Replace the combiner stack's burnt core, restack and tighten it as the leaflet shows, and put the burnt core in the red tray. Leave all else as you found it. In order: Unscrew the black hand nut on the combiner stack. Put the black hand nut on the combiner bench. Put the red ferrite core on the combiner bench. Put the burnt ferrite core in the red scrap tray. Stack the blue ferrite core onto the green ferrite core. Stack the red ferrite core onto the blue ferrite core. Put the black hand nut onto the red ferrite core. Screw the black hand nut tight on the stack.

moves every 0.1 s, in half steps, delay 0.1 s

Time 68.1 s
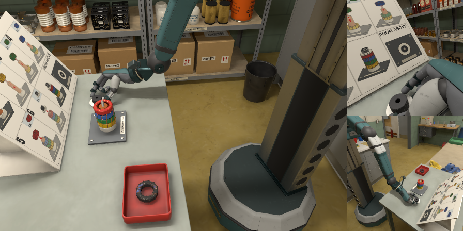C545 R434651424444556438426500567024t515518625i515571625m506544574e525545442

Rt500505500i500495500
Rt500505500i500495500
Rt500505500i500495500
Rt500505500i500494500
Rt500503499i500496499
Rt500508498i501491497m500500498
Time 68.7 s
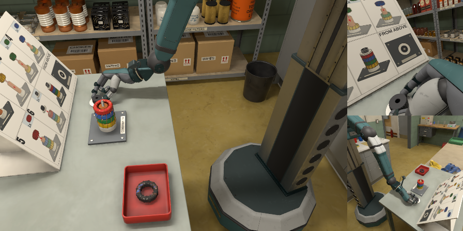C545 R434651424444556438426500567017t515523625i515566626m506544574e525545442

Rt501513497i502487496m500500497
Rt501514497m500500497
Rt501515497i502487497m500500497
R500496500m500500497
R500478500m500500497
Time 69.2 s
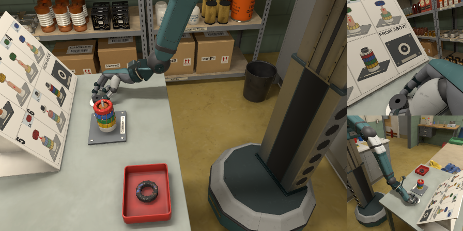C545 R435650424444556438426500567015t515524624i516565626m506544570e525545442

R500454500
R497426499i501487496m500500497
R500408496
R504400488500498500500
R510404475500496500500i502487496m500500497
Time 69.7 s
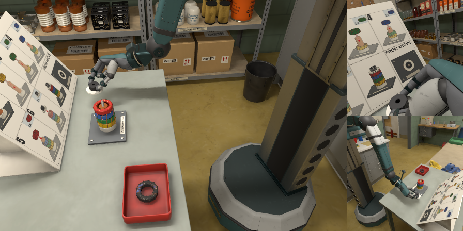C545 R435631423444556438426500567015t515524625i515565626m506544566e520523441

R519424455500492500500
R528446438500488500500
R535470420500486500500m500501498
R539488408500484500500
R540498409500484500500
